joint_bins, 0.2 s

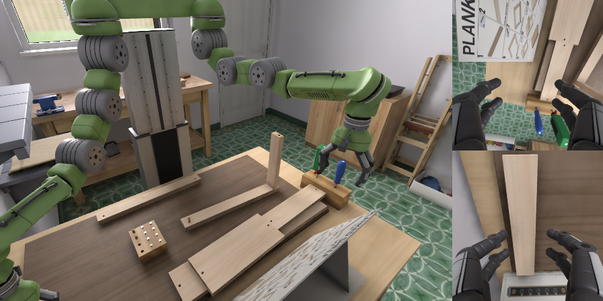R joints 44 33 8 51 39 -104 -102, 502 -569 65, 13 1 -99, 0 100 1, 64, tips 18 -40 147, 18 40 147, -18 40 147, -18 -40 147. L joints 5 60 23 17 43 -124 50, 707 252 289, 0 0 -100, -98 -21 0, 89, tips 18 52 147, 18 -52 147, -18 -52 147, -18 52 147. Torso joints 802. Base. Camera 963 -342 700, -70 49 -52, 58 82 -1

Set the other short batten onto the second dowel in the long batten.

130 133 125 122 126 133 124 130 128 128 128 128 128 128 128 128 128 128 128 128 128 128 128 128 128 128 128 180 128 128 128 128 128 128 128 128 128 128 128 128 128 128 128 128
